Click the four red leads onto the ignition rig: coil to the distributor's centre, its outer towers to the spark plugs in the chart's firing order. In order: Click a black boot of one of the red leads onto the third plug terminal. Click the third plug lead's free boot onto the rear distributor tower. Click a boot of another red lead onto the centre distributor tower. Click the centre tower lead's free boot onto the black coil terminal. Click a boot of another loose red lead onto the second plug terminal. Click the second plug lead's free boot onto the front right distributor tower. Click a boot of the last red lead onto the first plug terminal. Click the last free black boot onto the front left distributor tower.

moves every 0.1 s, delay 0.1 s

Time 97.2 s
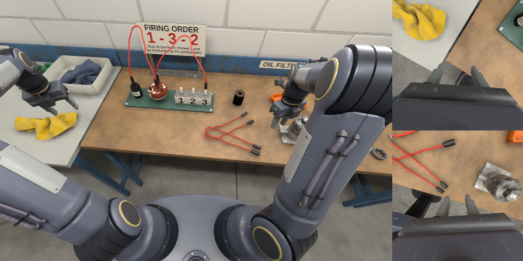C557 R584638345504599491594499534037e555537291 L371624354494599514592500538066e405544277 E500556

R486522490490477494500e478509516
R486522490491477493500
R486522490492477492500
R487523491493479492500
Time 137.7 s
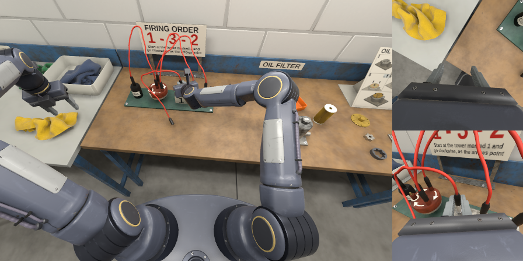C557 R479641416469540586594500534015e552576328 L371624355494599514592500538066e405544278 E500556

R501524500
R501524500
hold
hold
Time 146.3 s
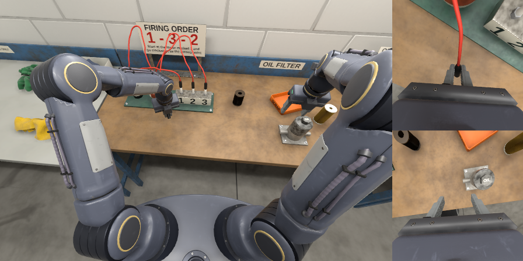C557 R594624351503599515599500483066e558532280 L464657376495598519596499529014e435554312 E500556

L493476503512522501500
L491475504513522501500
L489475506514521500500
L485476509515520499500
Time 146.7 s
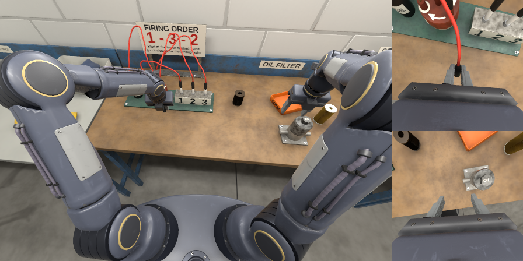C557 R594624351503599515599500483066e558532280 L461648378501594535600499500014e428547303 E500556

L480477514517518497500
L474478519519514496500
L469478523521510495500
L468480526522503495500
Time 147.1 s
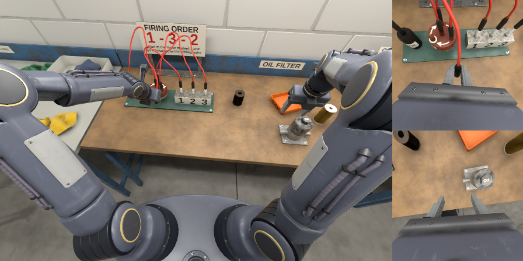C557 R594624351503599515599500483066e558532280 L452637385517580557596500472014e417545294 E500556

L471483527522498494500
L481489523518495495500
L490495518512494497500
L493496518511493498500
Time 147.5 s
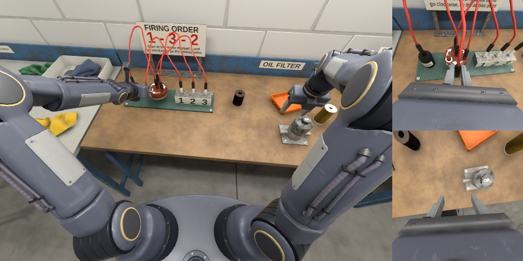C557 R594624351503599515599500483066e558532280 L442632396520560577597500475014e416545292 E500556

L493498518510492498500
L494501524511491498500
L496505530511490499500
L499508530508493499500
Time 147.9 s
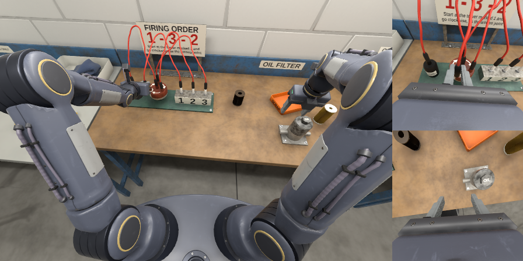C557 R594624351503599515599500483066e558532280 L439632406512547587599500486014e430545301 E500556

L501508524504496499500
L500507516502498500500
L500504509
L501501503
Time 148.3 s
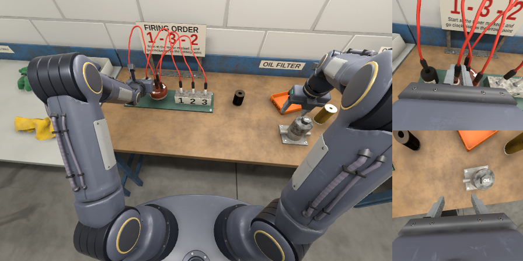C557 R594624351503599515599500483066e558532280 L439636415507542591600501492014e438551310 E500556

L501500500
hold
hold
hold
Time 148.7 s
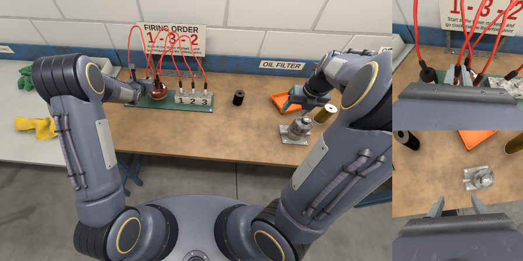C557 R594624351503599515599500483066e558532280 L439636416507542591600501492014e438552311 E500556

hold
hold
L499501499
L498504498
L497507498
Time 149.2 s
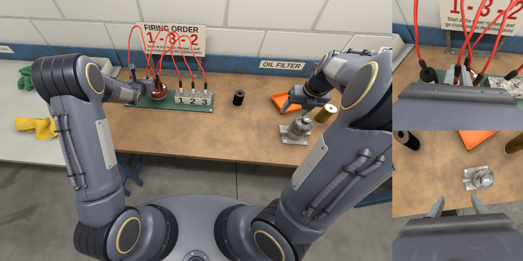C557 R594624351503599515599500483066e558532280 L439636416507542590600501492014e438552311 E500556

L498508498501500500500
L499508499
L499508499
L500509499
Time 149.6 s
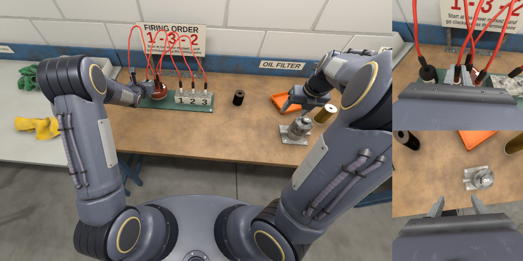C557 R594624351503599515599500483066e558532280 L438640416507541591600501492014e438554313 E500556

L499512499
L499516499
L499520499
L499522499
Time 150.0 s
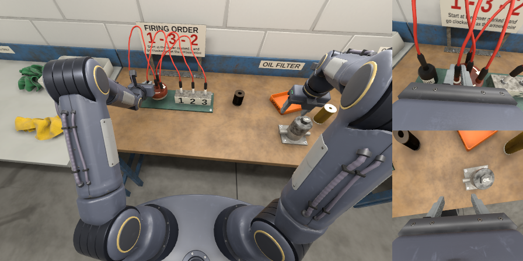C557 R594624351503599515599500483066e558532281 L438641417508539592600500492014e438556316 E500556

L499521499
hold
hold
hold
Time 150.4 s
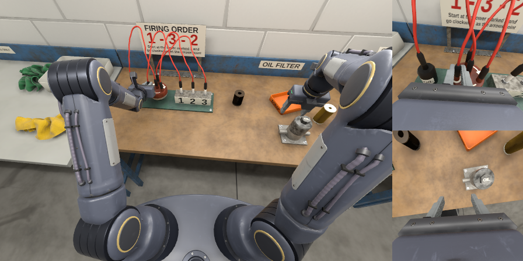C557 R593624352503599515599500483066e558532282 L438642417507537593600501492014e438558317 E500556

L499515499
L499509499
L499504499
L499499499
L500497499
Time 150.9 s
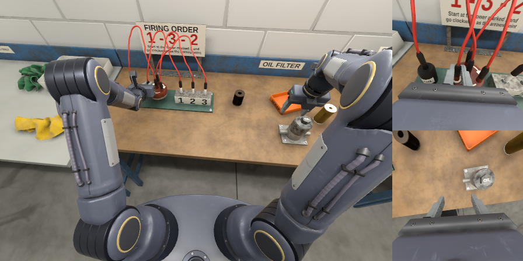C557 R594624351503599515599500483066e558532281 L438642416507539592600500492014e438557315 E500556

hold
hold
hold
L499498499500500500511
hold
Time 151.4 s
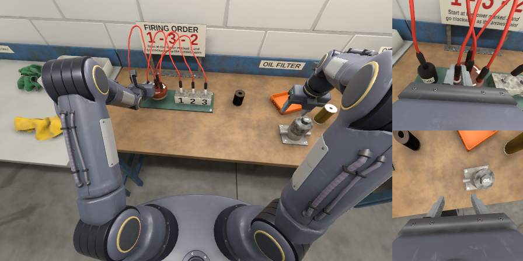C557 R594624351503599515599500483066e558532280 L438642416507541591600500492014e438556314 E500556

L499499499
hold
L499499498
L499499497
L499498495
L499496491
L499494485
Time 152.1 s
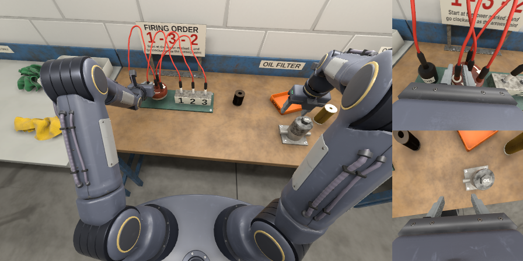C557 R594624351503599515599500483066e558532279 L438642415507541591600500492023e438556314 E500556

L499493481499500500500
L498489475496500501500
L494486469493500501540
L486484465490500501500
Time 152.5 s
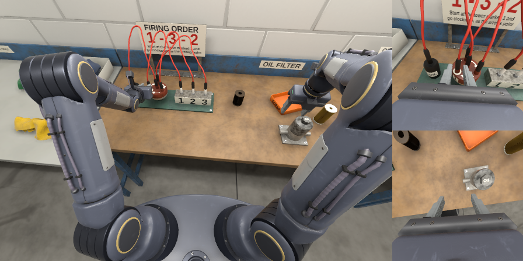C557 R594624351503599515599500483066e558532280 L437638406507545589600501492032e437550308 E500556

L479487467487501501500
L476491474487501500500
L475494482489500500500
L476495486491500501500
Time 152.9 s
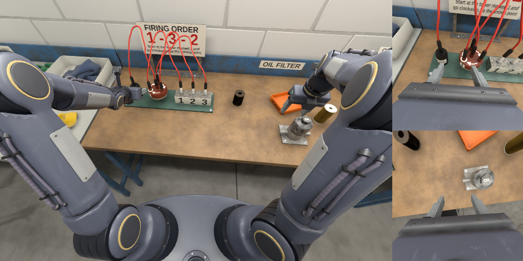C557 R594624351503599515599500483066e558532280 L429633394507559580600500491065e426542294 E500556

L477495487491500501500
L476494487491500501500
L475494488492500501500
L475494488492500501500
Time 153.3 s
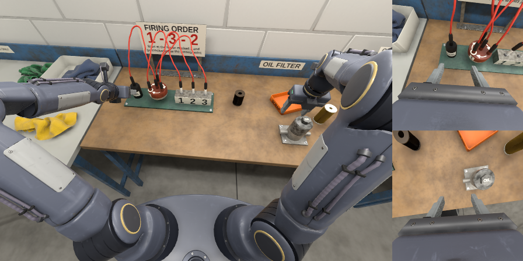C557 R594624351503599515599500483066e558532280 L418631389506570572600501491065e409544285 E500556

L475495487491501500500
L465494483487500500500
L456493479485500501500
L457491479485501501500e486508492
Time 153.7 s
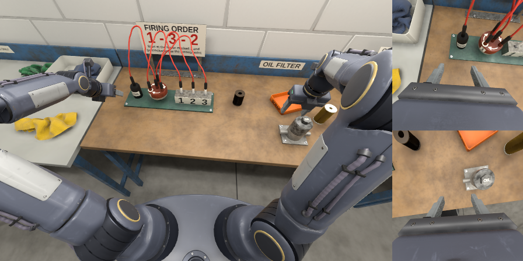C557 R594624351503599515599500483066e558532280 L404629383505580559600500491065e399548278 E500556

L464493482487501501500e489508497
L474495486490500501500
L485497491494500500500
L493498495497500500500
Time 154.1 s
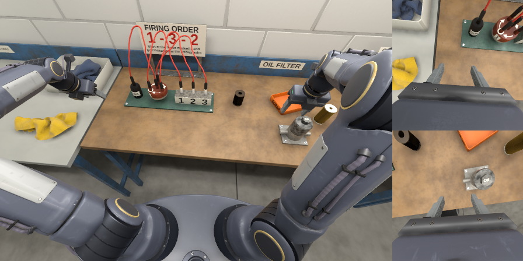C557 R594624351503599515599500483066e558532280 L391626376505589545599500490065e395550275 E500556

hold
hold
hold
hold
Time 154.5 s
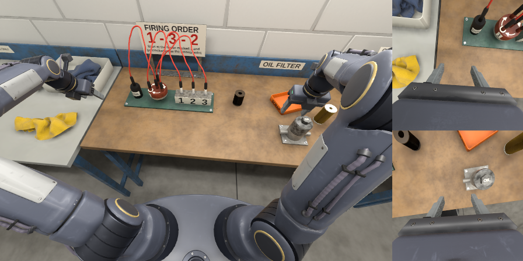C557 R594624351503599515599500483066e558532280 L389626376505590543599500490065e395551275 E500556

hold
hold
hold
hold
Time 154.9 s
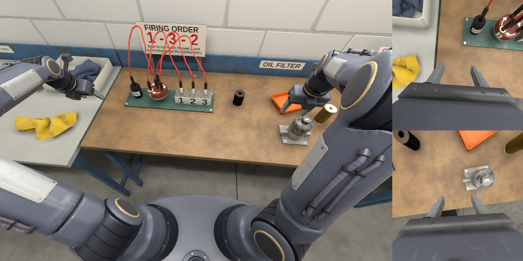C557 R594624351503599515599500483066e558532280 L390626376505590543600500490065e395550275 E500556

done
